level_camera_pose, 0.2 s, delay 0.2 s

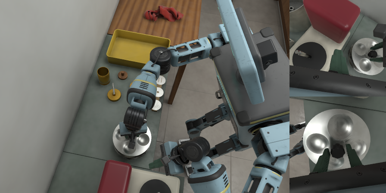R 6 986 350, -3 100 2, -99 -3 -17, 41. L 88 886 193, -63 77 -10, -17 -1 99, 0. Base. Camera 1107, 6 87 49, 100 -6 0
R502747338497600502401497483041 L522721298437577490483499599000 B500500500

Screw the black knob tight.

R501746338497600501455500411041
